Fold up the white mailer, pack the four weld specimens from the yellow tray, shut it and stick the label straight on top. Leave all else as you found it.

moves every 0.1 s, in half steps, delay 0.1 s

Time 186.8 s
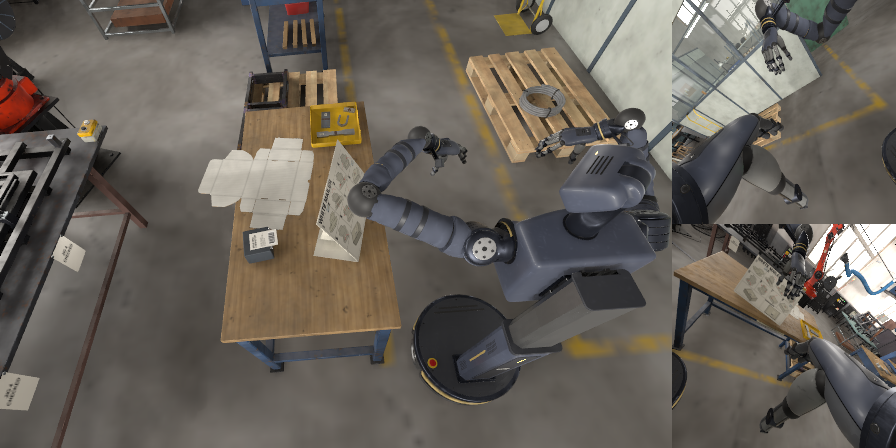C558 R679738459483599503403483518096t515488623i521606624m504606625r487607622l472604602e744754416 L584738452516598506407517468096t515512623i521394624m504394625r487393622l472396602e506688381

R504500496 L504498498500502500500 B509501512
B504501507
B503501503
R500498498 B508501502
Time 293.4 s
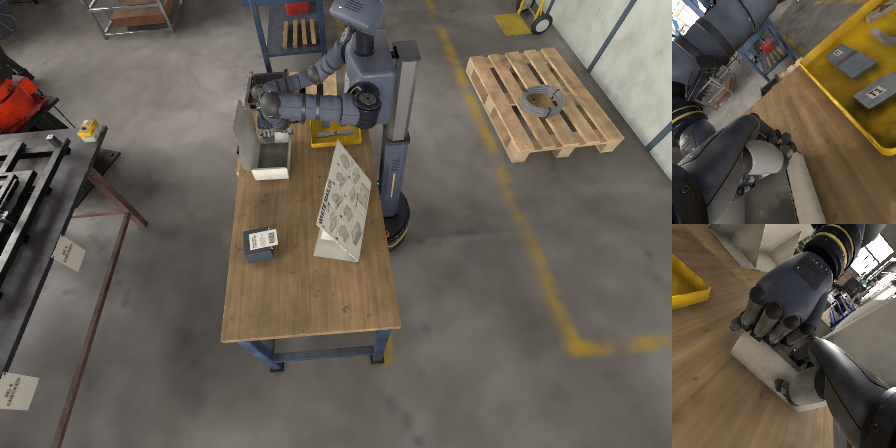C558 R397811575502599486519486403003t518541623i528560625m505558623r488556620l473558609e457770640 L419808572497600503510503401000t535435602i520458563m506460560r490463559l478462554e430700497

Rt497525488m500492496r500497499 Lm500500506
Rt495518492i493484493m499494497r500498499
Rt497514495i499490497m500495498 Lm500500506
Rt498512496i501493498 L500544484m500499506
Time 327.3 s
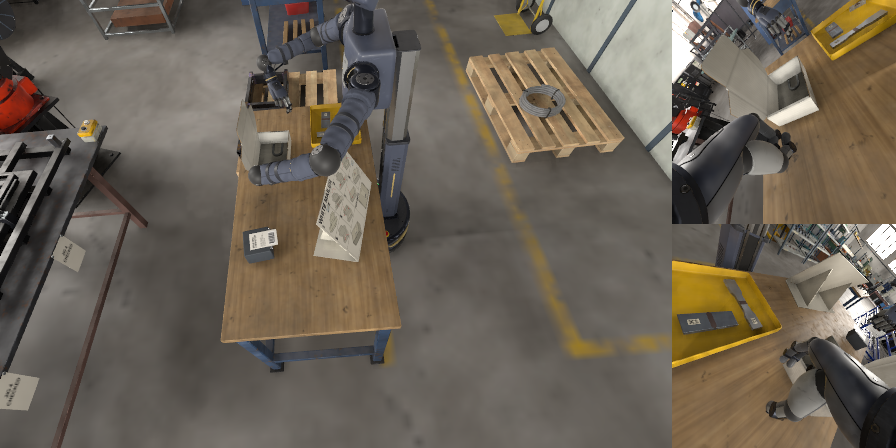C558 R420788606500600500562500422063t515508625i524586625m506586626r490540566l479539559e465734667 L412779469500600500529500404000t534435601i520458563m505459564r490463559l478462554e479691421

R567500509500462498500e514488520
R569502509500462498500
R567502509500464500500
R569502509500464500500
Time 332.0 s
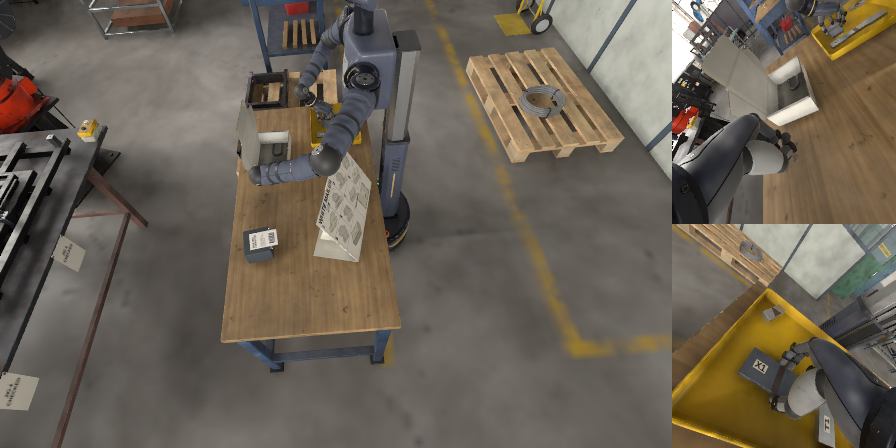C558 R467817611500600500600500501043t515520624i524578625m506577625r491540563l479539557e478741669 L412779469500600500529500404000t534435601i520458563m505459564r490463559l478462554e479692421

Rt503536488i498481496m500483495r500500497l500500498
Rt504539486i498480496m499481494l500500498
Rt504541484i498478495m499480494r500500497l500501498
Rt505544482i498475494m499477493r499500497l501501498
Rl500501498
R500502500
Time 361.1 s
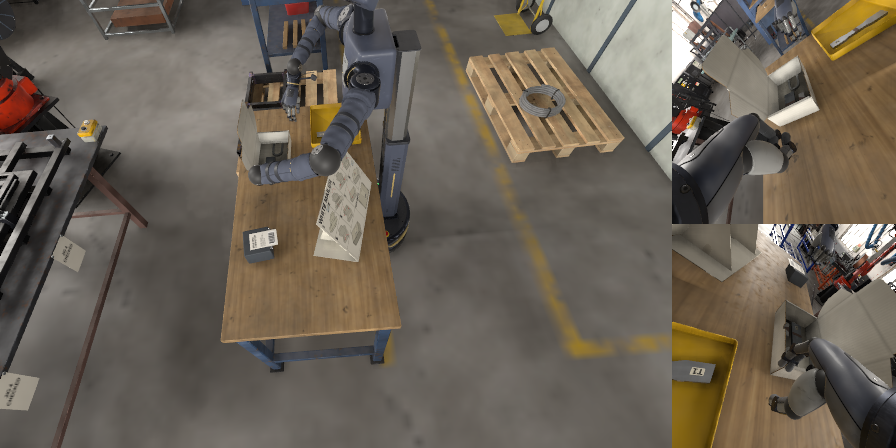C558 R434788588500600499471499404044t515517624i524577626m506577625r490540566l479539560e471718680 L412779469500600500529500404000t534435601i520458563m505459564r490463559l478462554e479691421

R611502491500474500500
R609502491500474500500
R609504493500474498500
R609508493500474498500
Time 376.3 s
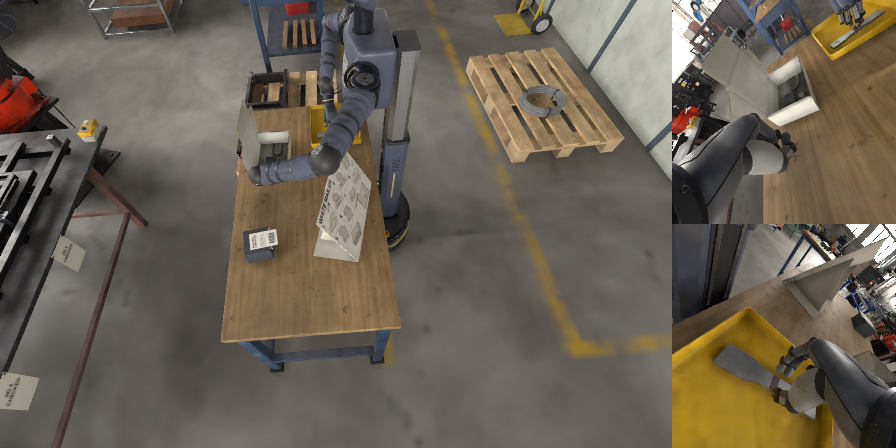C558 R479812586501600497517497401025t515527624i524567625m506567625r490540566l479539560e480727679 L412779469500600500529500404000t534435601i520458563m505459564r490463559l478462554e479691421

R500500500504498500500t500496500i500504500
Rt500496500i500504500m500504500
R500500500502500502500
R502506500
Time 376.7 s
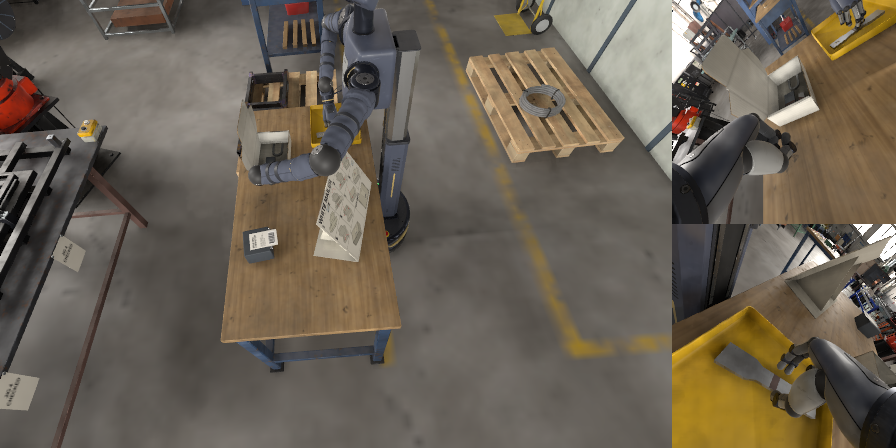C558 R479812586500600500518499402035t515522624i524572625m506572625r490540566l479539560e480727679 L411779469500600500529500404000t534435601i520458563m505459564r490463559l478462554e479691421

R502512500
R500522500
R500530500
R500522500
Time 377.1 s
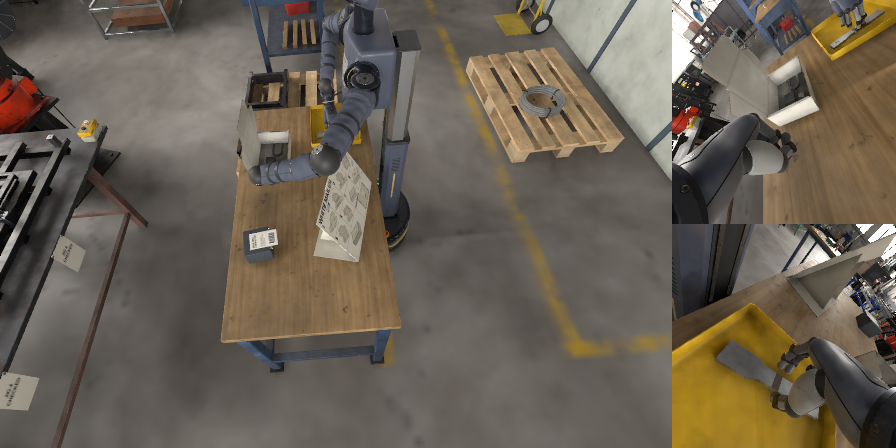C558 R480815586500600500518500402036t515521624i524573625m506573625r490540566l479539560e480729678 L412779469500600500529500404000t534435601i520458563m505459564r490463559l478462554e479691421

hold
Rt501505500i500499500m500498500
Rt502520496i499492499m500492498r500501498l500501498
Rt503533490i498485497m499485495r500500497l501500497
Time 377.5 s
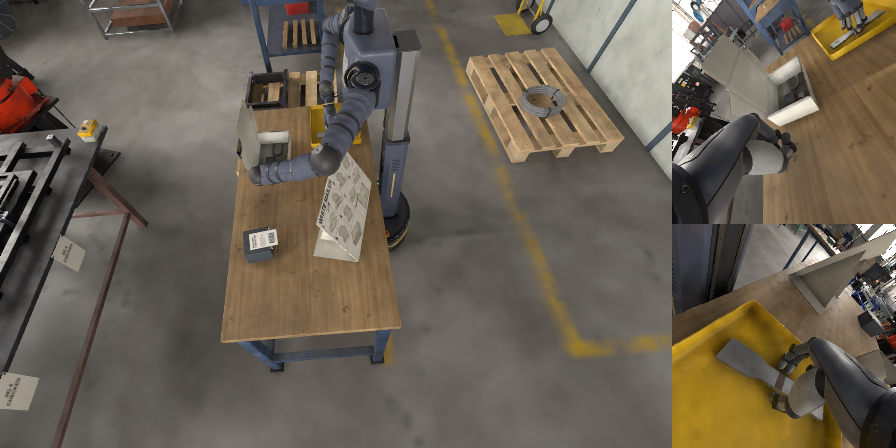C558 R480817585500600500518500402036t515521624i524572625m506572625r490540566l479539560e480730678 L412779469500600500529500404000t534435601i520458563m505459564r490463559l478462554e479691421

Rt504535487i498483495m499485494l501500497
Rt502521492i499488497m499489496r500500497l501501497
Rt501512497i500492499m500493499r500500497l501500497
Rt500504499i500497500m500497500l500500498
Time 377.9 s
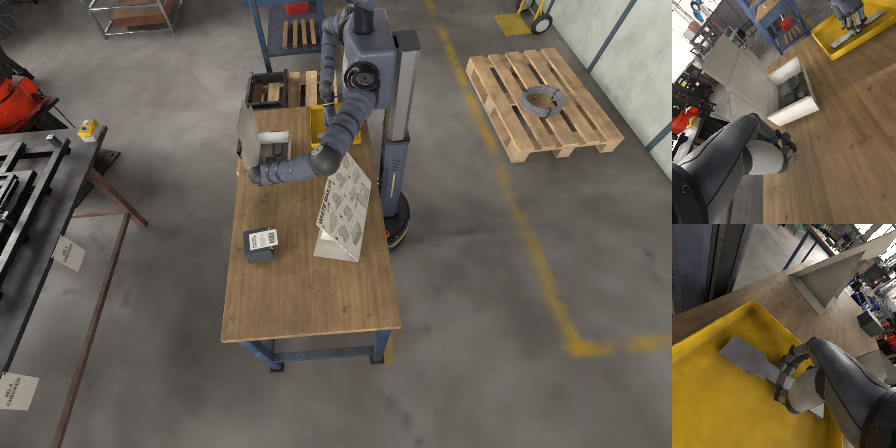C558 R480817585500600499518499402019t516533622i523567624m506567623r490540562l479539556e480730678 L412779469500600500529500404000t534435601i520458563m505459564r490463559l478462554e479691421

R500506504502498500500t500501500i500498500r500501497l500500498
Rt499500500i500499500m500499500r500501497l500500498
R499506506502500500500t500508498i500496499m500495498l500501498
Rt501520493i499490498m500489496r500501498
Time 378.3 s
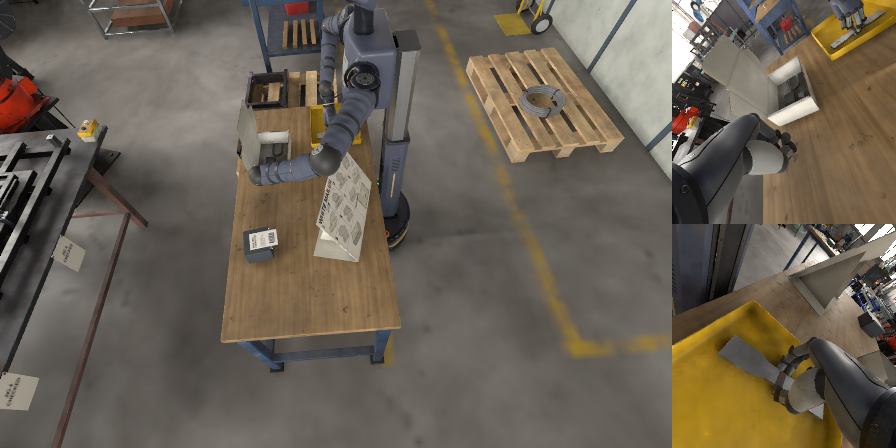C558 R480817585500600499518499402021t516531623i523567625m506567624r490541559l479539553e479730677 L412779469500600500529500404000t534435601i520458563m505459564r490463559l478462554e479691421

Rt503531486i498484495m499483493l500501499
Rr500501499l500501499
Rt504534483i498482494m499482492r500501499l500501499
Rt504535483i498481494m500481492l500501499
Rt504537481i498478493m500478491r500501499
hold
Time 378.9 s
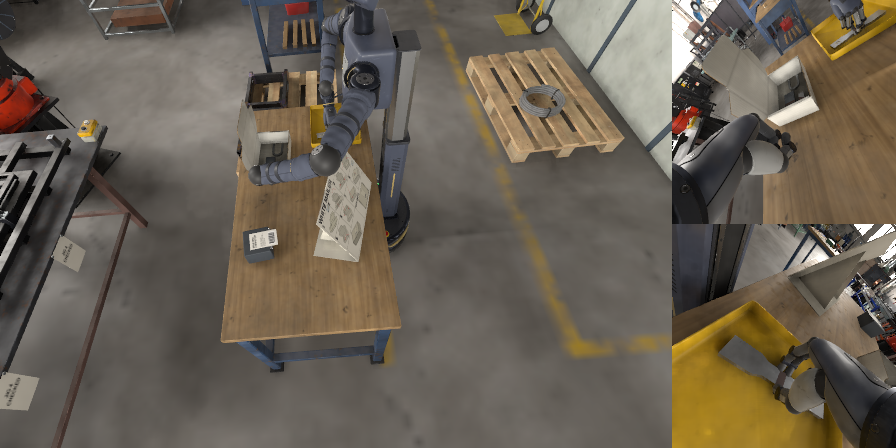C558 R480817585500600499518499402019t516532623i523566625m507566624r490542557l478541551e479730678 L412779469500600500529500404000t534435601i520458563m505459564r490463559l478462554e479691421

hold
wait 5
Rt504539480m496479490
hold
hold
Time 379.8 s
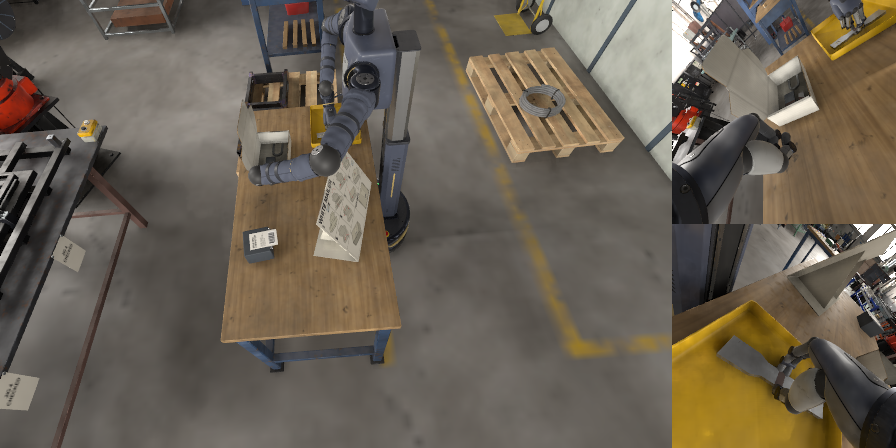C558 R480817585500600499518499402018t516532623i523565625m507565624r490543556l478542551e480730678 L412779469500600500529500404000t534435601i520458563m505459564r490463559l478462554e479691421

R499504506
R497500506
R498496504
R500494502
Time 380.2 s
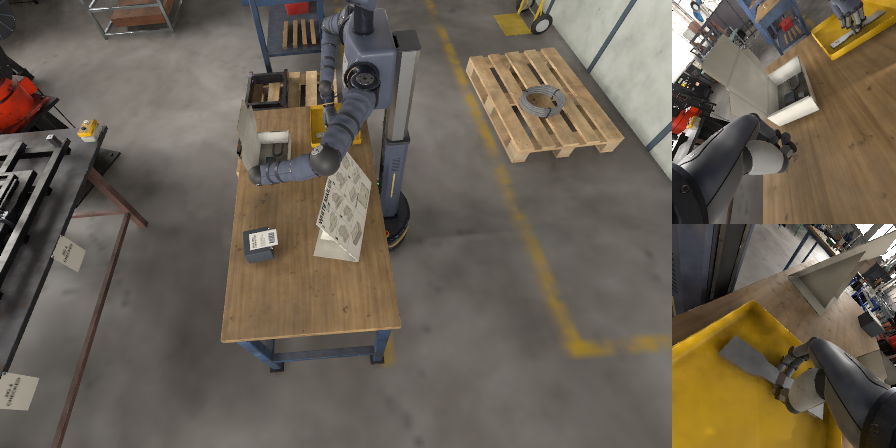C558 R479817586500600500518500402018t515532623i523566625m505565625r490543556l478542551e480730678 L411779469500600500529500404000t534435601i520458563m505459564r490463559l478462554e479691421

R500490500
R500486498
R500482498
R500488502t503521488i498485494m500488495
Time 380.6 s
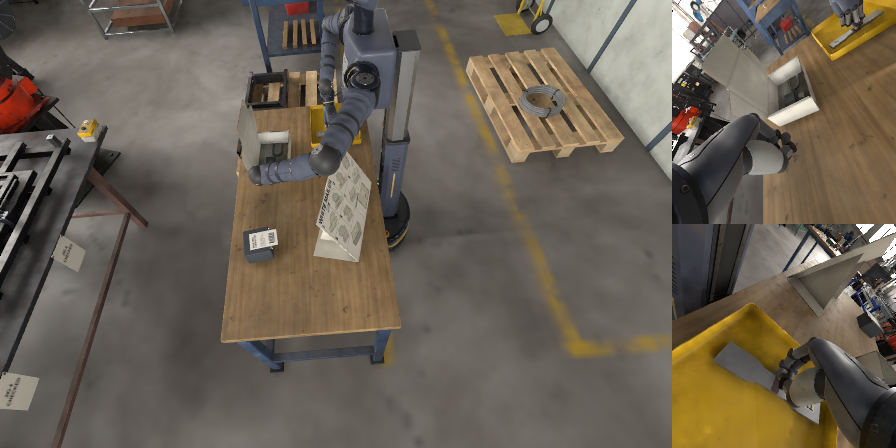C558 R480814586500600500518500402000t517553616i523557623m505550618r490543556l478542551e480729678 L412779469500600500529500404000t534435601i520458563m505459564r490463559l478462554e479691421

R498488502i498484494
R500488502t498484508i501504502m501509507r500497510l501498509
R500492500t498487508i500501502m501507507
Rt498489508i499499502m501505506
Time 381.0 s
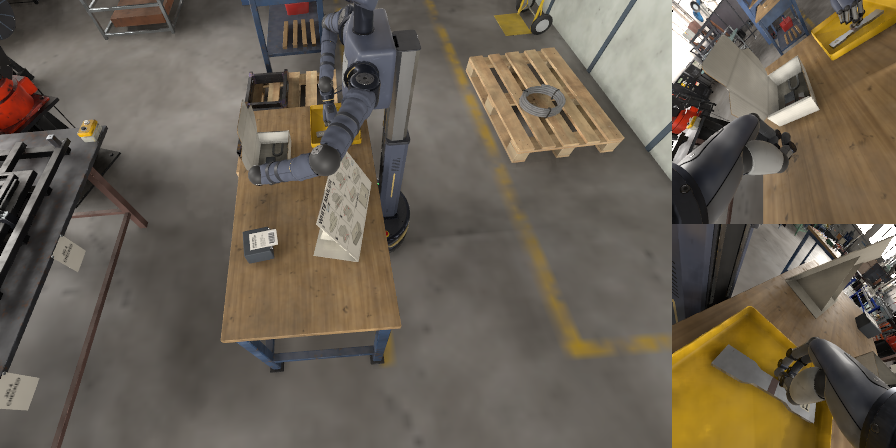C558 R479812586500600500518500402000t516546621i524559625m505554623r490540564l479539558e480727679 L411779469500600500529500404000t534435601i520458563m505459564r490463559l478462554e479691421

R500500500t499496504m501499502
Rt500502501i500495500m501495500
R500500502500488500500i500494500
R500500500500472500500t500504498i500498499m500498499
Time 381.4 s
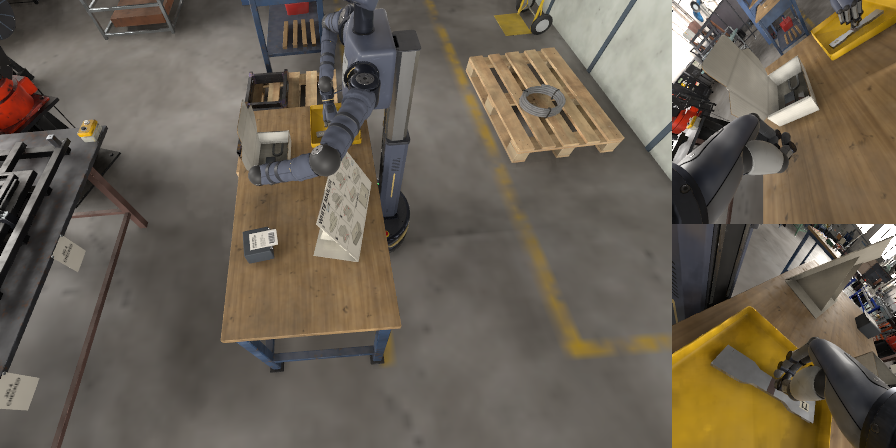C558 R479812586500600500519500402000t515542625i524555626m507552626r490540566l479540560e480727679 L412779469500600500529500404000t534435601i520458563m505459564r490463559l478462554e479691421

R500500500500464500500t500503498m499500499
R500500500500462500500t500501499i500500499
R500500500500462500500t500495500i500503500m500504500
R500500500500462500500t500496500i500501500m500502500
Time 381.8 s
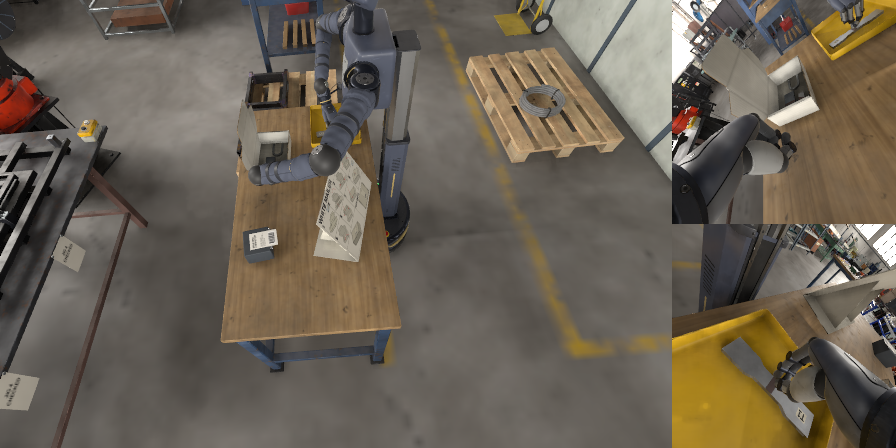C558 R479812586499600500548500412000t515542624i524554625m506553625r490540566l479540560e471727675 L411779469500600500529500404000t534435601i520458563m505459564r490463559l478462554e479691421

R500500500500462498500t500494500i500504500m500505500
R500500500500462498500t500497500i500502500m500502500
R500500502502462500500t500496500i500503500m500503500
R500500502502462500500i500502500m500502500
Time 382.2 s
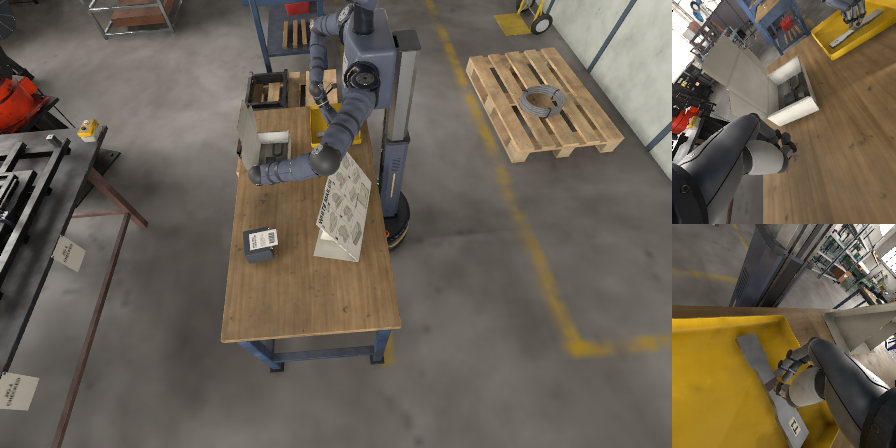C558 R479812586500600500569500428005t515537624i524557625m506557625r490540566l479540560e465727672 L412779469500600500529500404000t534435601i520458563m505459564r490463559l478462554e479691421

R500500500500462500500i500502500m500502500
R500500500500462500500t500498500i500502500m500502500
R500500500500462500500m500502500
R498500500500462500500t500498500i500502500m500502500
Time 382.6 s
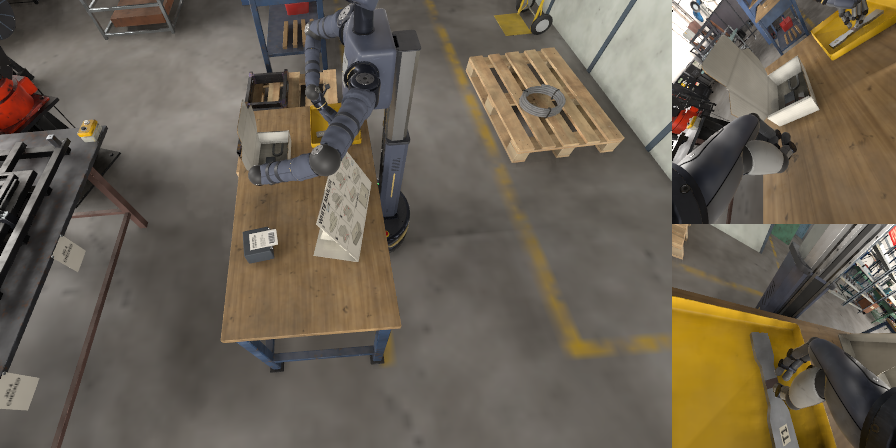C558 R479812586499600500589500454011t515534624i524560625m506560625r490540566l479540560e457729665 L412779469500600500529500404000t534435601i520458563m505459564r490463559l478462554e479691421

R500500500500462498500
R500500500502462500500t500498500i500502500m500502500
R500500500502462500500
R500500502500462500500t500498500i500502500m500502500e469500465
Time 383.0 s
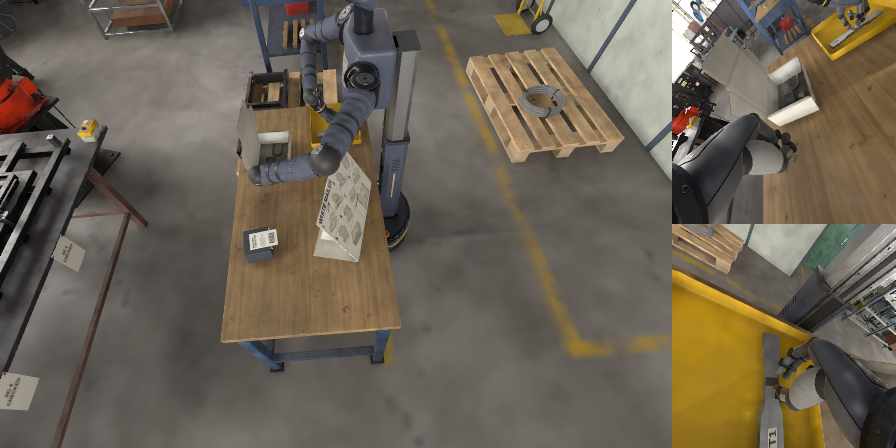C558 R479812586500600500598500482015t515532624i524562625m506562625r490540566l479540560e451731658 L412779469500600500529500404000t534435601i520458563m505459564r490463559l478462554e479691421

R500500502500464500500
R500500500500464500500t500498500i500502500m500501500
R500500500500462500500m500501500
R500500500500462500500t500498500i500502500m500502500
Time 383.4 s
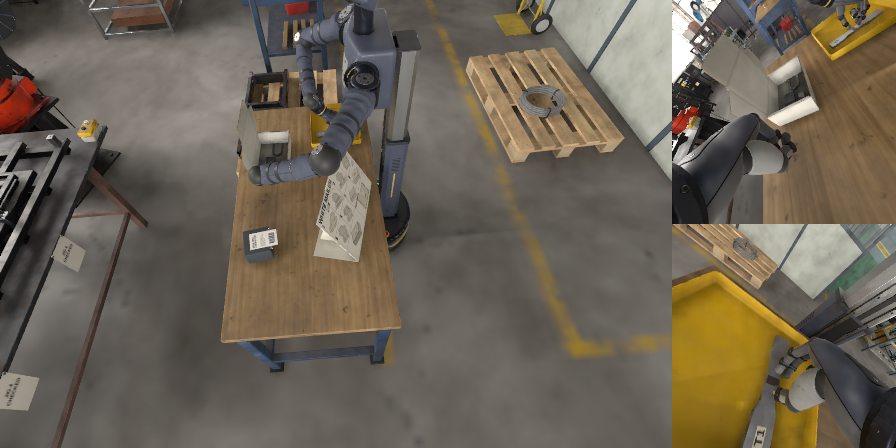C558 R479812586500600499600500507018t515530624i524563625m506563625r490540566l479540560e447731652 L411779469500600500529500404000t534435601i520458563m505459564r490463559l478462554e479691421

R500500500502462500500
R500500500502462500500t500498500m500502500
R500500500500462500500
R500500500500462500500i500501500m500501500
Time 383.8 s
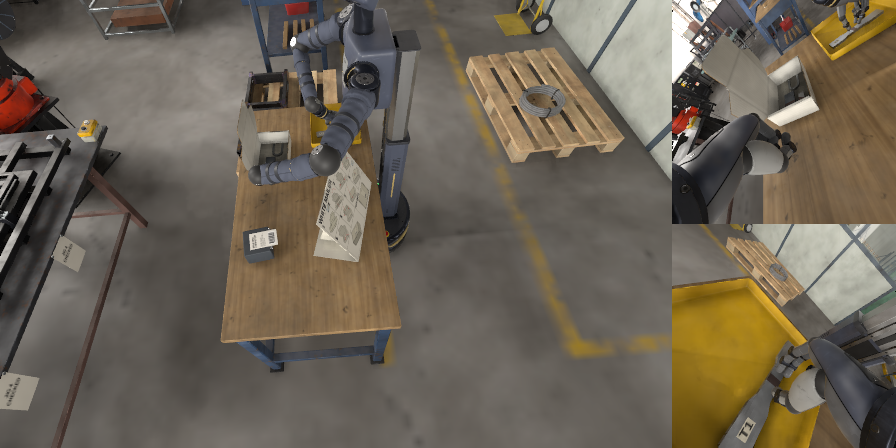C558 R479812587500600500592500539022t514528624i524565625m506566625r490540566l479540560e441732643 L411779469500600500529500404000t534435601i520458563m505459564r490463559l478462554e479691421

R500500500500462500500
R500500502500462500500t501498500i500502500m500502500
R500500502500462500500
R500500500502462500500i500502500m500502500
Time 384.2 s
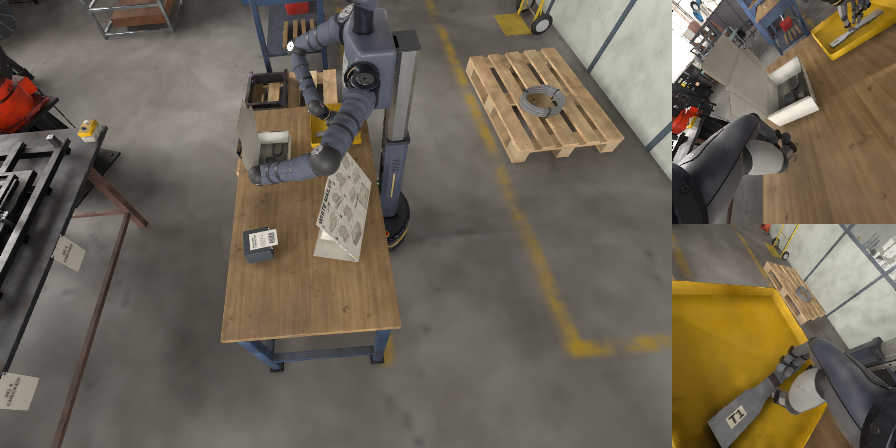C558 R479812587500600499577500564026t515526624i524567625m506567625r490540566l479540560e438732635 L412779469500600500529500404000t534435601i520458563m505459564r490463559l478462554e479691421

R500500500502462500500
R500500500500464500500
R500500500500474500500
Re493496485
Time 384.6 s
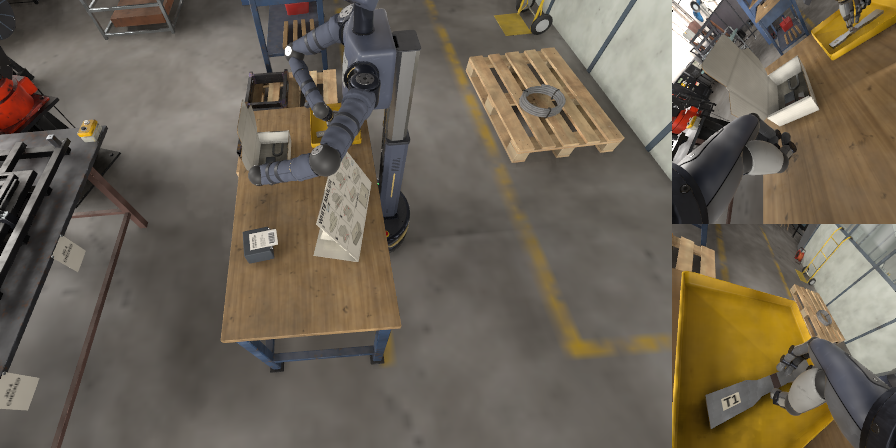C558 R479812587500600500558500581027t515526624i524568625m506568625r490540566l479540560e436732628 L412779469500600500529500404000t534435601i520458563m505459564r490463559l478462554e479691421

hold
hold
R502500500500484500500t500499500i500501500m500501500
R502500500500468500500t500498500i500502500m500502500
